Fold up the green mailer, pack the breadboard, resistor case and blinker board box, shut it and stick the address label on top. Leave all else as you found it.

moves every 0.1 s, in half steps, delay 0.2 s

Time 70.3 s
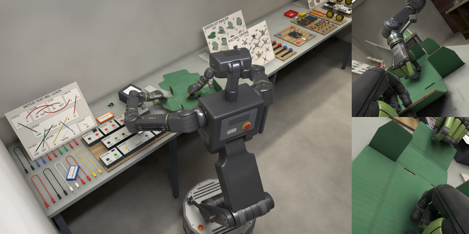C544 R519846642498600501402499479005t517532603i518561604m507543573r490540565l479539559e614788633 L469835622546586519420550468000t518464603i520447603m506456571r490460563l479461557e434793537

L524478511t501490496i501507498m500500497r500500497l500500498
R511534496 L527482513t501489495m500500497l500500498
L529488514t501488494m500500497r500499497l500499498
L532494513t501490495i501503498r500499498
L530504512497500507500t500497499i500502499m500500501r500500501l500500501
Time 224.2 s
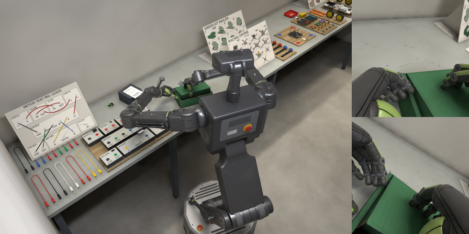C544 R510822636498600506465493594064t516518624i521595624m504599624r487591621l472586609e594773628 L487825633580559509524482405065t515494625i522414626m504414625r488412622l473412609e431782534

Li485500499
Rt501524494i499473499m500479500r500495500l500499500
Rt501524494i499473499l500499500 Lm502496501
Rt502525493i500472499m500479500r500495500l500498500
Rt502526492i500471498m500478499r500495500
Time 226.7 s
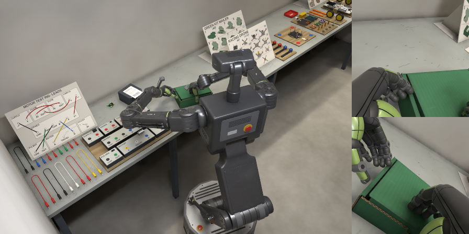C544 R518823624498600505465494594071t515504624i521589626m504590625r487589622l473592608e598774629 L487825633580559509524482404066t515494625i521414626m504413626r488412622l473412609e431782534

R503508499m500498500e500504500 Li486498498e501496507
Lm502497501
Rm500497500
R501500503 Li486497499
R501504503 Lm502498501
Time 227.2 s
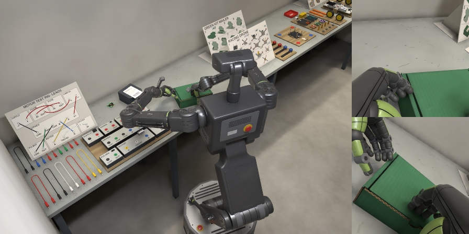C544 R520824623498600505466494594070t515504624i521589626m504589625r487590622l473591608e599775629 L487825633580559509524482404067t515494625i521414625m504411625r488412622l473412609e431781534

R500512504
R500518504 Li486496498
R500518504
R499516502m500501500 Lm502499501
Li486496498
Rm501503501 Lm502500501
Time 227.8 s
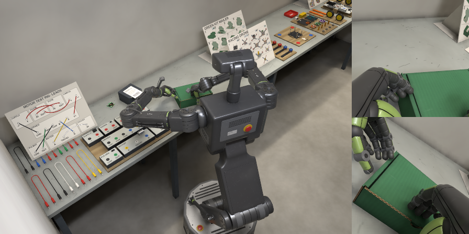C544 R520826623498600506466494594069t515504624i521589626m504587625r487590622l473591608e600776628 L487824633580559509524482404067t515494625i521413626m504411625r488412622l473412609e431781534

R501514503 Li487496498
Rm501503501 Li487495498m502501501
Lm502501500
Rm501504502 Li488495498m502502500
R499506502t500499500i500501500m501505502r500501500l500501500 L499520493488498501500
R499488502m501506502 L494494490495494502500i488494498
R501472503t501500500i500499500m501505501r501500500l500499500 L485476489502486505500t500499500i498500500m501501500r500502500l499500500
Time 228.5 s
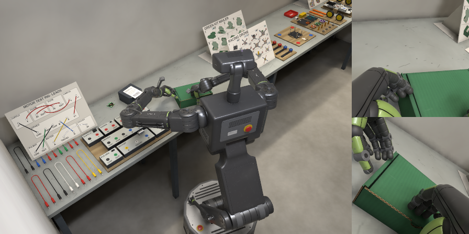C544 R520826623497600507466492594069t515504624i521590625m504587625r487590622l473591608e600777628 L487824633580559509524483404067t515494625i520413625m504411626r488412622l473412609e431781534

R502460501t500501500i500499500m500500499r500499500l499500500 L486460491514480507500t500488500i506508501m500503500
R508458497t500502500i500498500m499497499r500498500l499500500 L488462488516478512500t501478498i506514500m501506499r500503500l500502500
R512462497t500502500m499496499 L486472487514480518500t500499500i504500501m500501500l500500499
R517470501t500507500i500496500m500499500l500501500e514478502 L477480492509480524500t500505500i502499500m500504500r500503500l500501500
R520476505t500501500i500499500m500498500r500499500 L469488496504480529500m500502500l499498499
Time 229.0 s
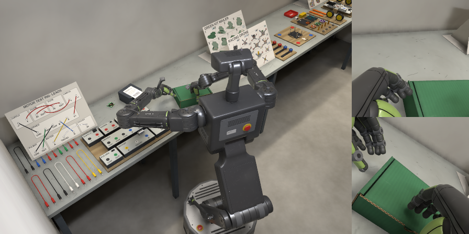C544 R520819624498600505465495594070t515504624i521589625m504591625r488589622l473589609e600773629 L483819632574562525538492408053t515484625i519418625m504414625r488414622l473414610e428775527

R525480508t500507500i500496500m500498500 L463488498503480530500t500503500i500502500m500504500r499503500l499499499
R531488508498500499500t500498500i500501500m500498500 L463494494502482532500i500502500l499498499
R534490507 L463488494502482532500t500498500i500501500m500501500r500503500l499500498
R539494507498502499500 L463490494502480532500t500488498i500506499m500503499l499499498
R542496509 L462490495502480532500t500497500i500502500m500501500r500502499
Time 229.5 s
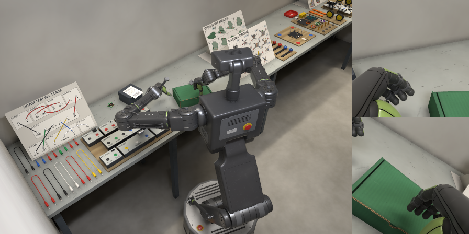C544 R526814625498600505465495594061t515510625i521585625m504588625r488588622l473590609e606769629 L473816631549577540554509416056t515488625i521418626m504418625r487418622l474419611e427774523

R544498510498500499500 L464492496501480531500t501485498i500509499m500506499l499500499
R542500509 L464492496501480531500t500501500i500501500m500500501r500502500l500502500
R541500511498500499500 L465492494502482532500t500494499i500504499m500502500
R541498511 L467494495502482532500t499505501i500499501m500502501r500503500l500503500
R542498509498500499500 L464494496501480531500m500503500
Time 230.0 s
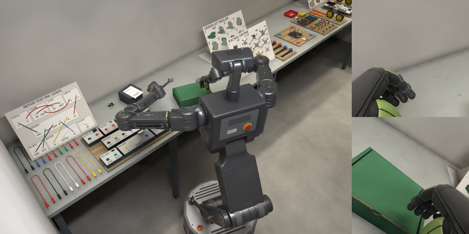C544 R536813628499600503466497594065t515507624i521587625m504587625r488588622l473590609e618769629 L460814630516586548564528428038t516477624i521425625m504422625r487421621l472419609e428775524

R542498509e546492491 L464494496501480531500t500501501i500500501m499500500r500503500l500503500e502502523
R542498509 L464494496502480532500t500493499i500504499m500501499e505504527
R542496509498500499500 L464494496502480534500t500498500i500503500m500501500r500503500l500503500e504506524
R541496511 L463492498502482532500t500491499i500507499m500504500
R541500511 L463496498501482531500t500502500i500502500m500504500r500503500l500503500
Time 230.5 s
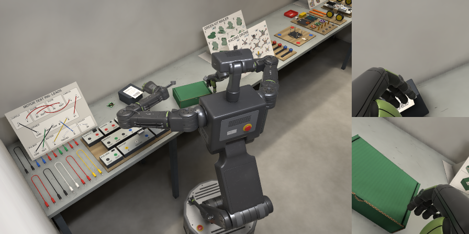C544 R547813631500600502466498594065t515507624i521587625m504587625r488588622l473590609e630768627 L449813629481585549565548441040t515479624i521425626m504423625r487425622l473423609e428776529

R542498509498502499500 L462496495501480531500t500498500i500502500m500501500
R534498507 L470496497501484525500t500504500i500498500m500502500l500501500
R519498502 L487498498500492513500i500499500
L498498499500498504500
hold
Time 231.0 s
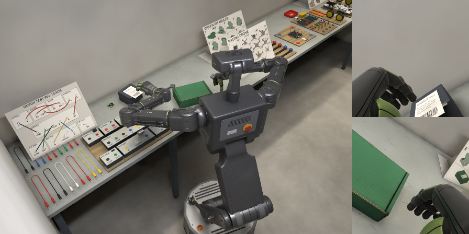C544 R558813634500600501467500594065t515507624i521587625m504587625r488588622l473590609e642768622 L437811628451575543558566452033t515475624i521430625m504427625r488428622l473426609e430778534

hold
hold
hold
R500498496
hold
hold
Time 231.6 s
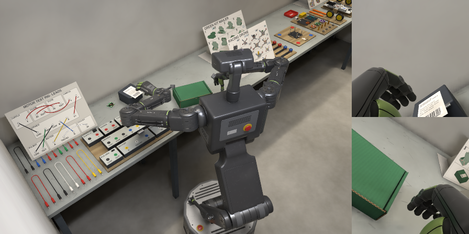C544 R558813634500600500467500594065t515507624i521587625m504587625r488588622l473590609e643768622 L437811628449574543557567452034t515478624i521429625m504428625r488428622l473426609e430779535

hold
L491532505504498506500
L480562510508496511500e510530516
L475564515510498511500e512530517
L476546518507498508500r500501500l500501500e511526514
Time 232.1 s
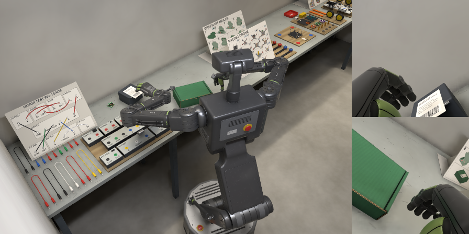C544 R558813633500600501467500594065t515507624i521587625m504587625r488588622l473590609e642768622 L435816629446572544556569454034t515478624i521429625m504428625r488428622l473426609e431780535

L476528518505498504500t500496500i500502500m500501500e507514512
L476514518t500501500i500499500m500499500
L475504519t500495500i500502500m500501500
R501498498 L475502519t500501500i501500500m500500501
L486500511t500494500i500504500m500502500
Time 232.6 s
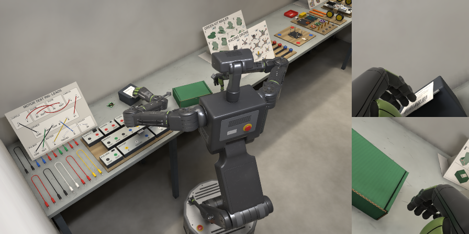C544 R558813633500600500467500594065t515507624i521587625m504587625r488588622l473590609e642768622 L428826634442567546552574458033t515476624i521429625m504428625r488429622l473427609e433785539

L496498503t500502500i500499500m500501500
Li500499500
Lt500499500i500501500m500501500r500503500l500503500
Lt500492499i500505499m500503499
L501496498t500498500i500501500m500501500
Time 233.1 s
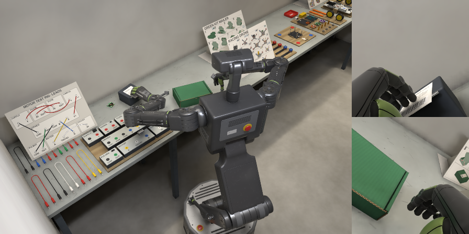C544 R558813633500600500467500594065t515507624i521587625m504587625r488588622l473590609e642768622 L425826636442567546553574458031t515476624i521430625m504430625r488429622l473427609e433785540

Lt500493498i500504499m500503499
Lt500503501i500498501m500499501r500503500l500504500
Lt500497500i500502500m500501500r500503500
L501496498t501492498i500504499m500502499
Lt500500501i500501500m500501500
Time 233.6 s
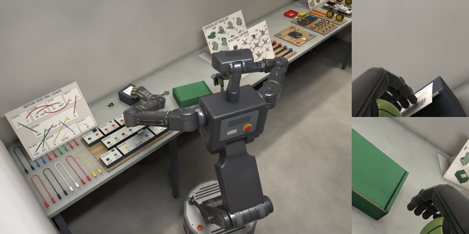C544 R558813633500600500467500594065t515507624i521587625m504587625r488588622l473590609e642768622 L425826636442567546553574458023t515470623i521433625m504432625r488433622l473431609e433785540

Lt500496499i500503500m500502500
Lt499504502i500498501m500499501
Lt500495499i500503500m500502500
Lt500501500i499500500m500501500
L503496499t500495498i500504499m500502499r500503500l500503500
Lt500502501i500499500m500499500
Lt500496500i500503500m500501500
Lt501491498i500505499m500503500
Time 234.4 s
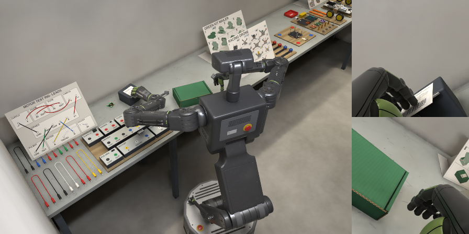C544 R558813633500600500467500594065t515507624i521587625m504587625r488588622l473590609e642768622 L425826636442567546553574458014t515465623i521438625m504435625r488436622l473435609e433785539

Lt501486495i500508498m500504499
Lt500503501i500499500m500499500r500503500l500503500
L501498498t500503501i500502499m500499500
Lt500499500i500506498m500501500
Lt501490496m500503499
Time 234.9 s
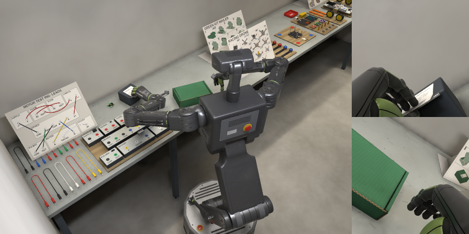C544 R558813633500600500467500594065t515507624i521587625m504587625r488588622l473590609e642768622 L425825636442567546553574459007t516460622i521439625m504436624r488439622l473438609e433785540

L501496498t501489496
L501496498t501492497i499507498m500502499r500501500
L501496498t500496499m500501500
Li499509497r500502500l500501500
Lt500496499m500501500
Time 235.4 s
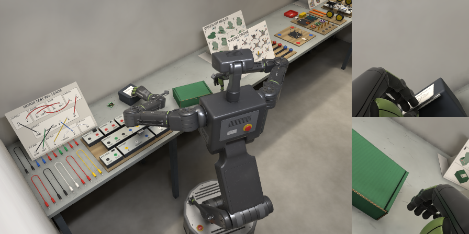C544 R558813633500600500467500594065t515507624i521587625m504587625r488588622l473590609e642768622 L425825636442567546552574459001t516456621i521441624m504439624r488441622l473439609e433785539

Lt501495498
Lt501494498i500508498m500501500r500503499l500501500
hold
hold
R506498505500494500500t500503500i500499500m500499500r500499500l500499500 L504496495i499509497m500501500l500501500
R513496510500488500500t500508500i500496500m500498500r500498500l500498500 L508492493t500493498
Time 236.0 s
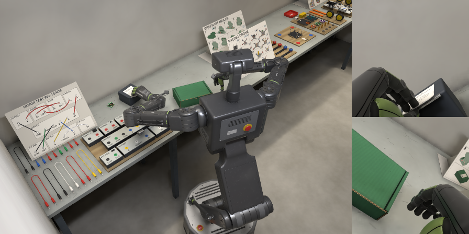C544 R558813633500600500467500594065t515507624i521587625m504587625r488588622l473590609e642768622 L425825636442567546552574459001t516456621i521442625m504440624r487442622l473440609e433785539

R515496511499488502500t500504500i500498500m500499500 L511488490m500502500
R515496510499488502500t501510500i500494500m500496500r500498500l500499500 L518482486i500509497l500501500
R515498510500488500500t500497500i500499500m500498500 L521478483t500493497i500509497
R515498511500488500500t500498500m500499500r500498500l500498500 L518478484t501492497m500502499l500502500
R514498513500488500500i500501500m500499500 L516472485i500506498
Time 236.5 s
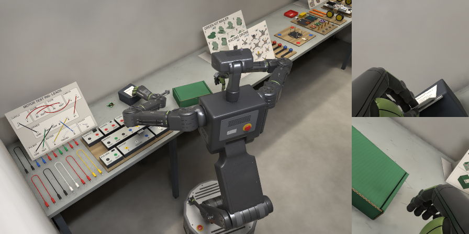C544 R560812636500600500459500591057t515513625i521584626m504586625r488586622l473588609e648768619 L427823635442567546552574458000t515456622i520444624m504441624r487443621l473442609e433784538

R514498513502488501500t500499500i500499500m500498500r500498500l499498500 L518460486e494480495
R514498513502488501500i500499500 L518442486
R515498511499488502500m499500500r500498500l500498500 L520430485i499507498
R513498510499488502500t500506500i500497500m500499500l500499500 L531432490502504501500
R515496511500488500500t500502500i500498500m500498500r500498500l500498500 L547444498505506504500i499507497
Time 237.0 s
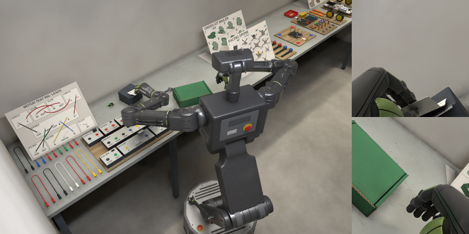C544 R564812640500600501448499586056t515511625i521583626m504582625r488584622l472585609e654768616 L432814631442567546553574458000t515455622i521445624m504441624r488444621l473443609e431781536

R515498511500488500500t500508500i500496500m500497500 L571464505506510505500m500503499e510496531
R514498513500488500500t500500499i500499500r500498500l500498500 L590484511508514506500e518506546
R514498513500488500500t500505500i500497500 L598492513510516507500e523516551
R512496512500488500500t500499500i500499500r500498500l500498500 L600496512512518508500e528520553
R513496510500488500500t500499500m500499500r500498500l500499500 L603496511512518508500e533518557
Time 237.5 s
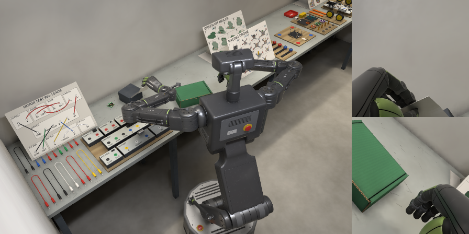C544 R568812643500600500439500579048t515517625i521579626m504580625r488581622l473583609e659768612 L447801632443563553547578458000t515455622i520445624m504442624r488444621l473443609e433778542

R513496510502486501500t500499500i500499500r500497500l500498500 L602496513510518507500e538516560
R515498511502488501500m500498500 L602498513510518507500e543522558
R515498511500488500500m500499500r500498500l500498500 L602498513510516507500e547518560
R513498510500488500500t500505500i500497500m500498500 L600498514510516507500e549518556
R512496512500488500500t500502500i500498500m500497500r500498500l500498500 L600494514512518508500e553520552
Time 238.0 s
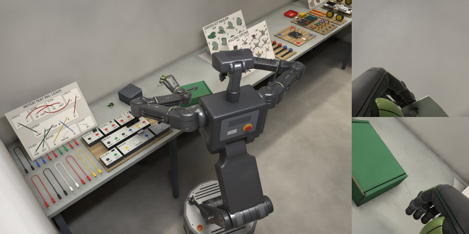C544 R571812647500600501430499571047t515516624i521578626m504579625r488578622l473580609e662768609 L475801637449553568534585459000t515455622i520445624m504442624r488444621l473443609e442784557

R510496511500488500500t500507499i500496499 L600496512510518507500e555540539
R511496510500488500500t500501500i500499500m500497500r500498500l500498500 L599496511510518507500e558560527
R511498510500488500500t500504500i500497500m500499500 L599496511512518508500e560570517
R511498510500488500500t500498500i500501500m500499500 L592496511510516507500e559566510
R506496505t500498500 L557496507506510505500e538540505
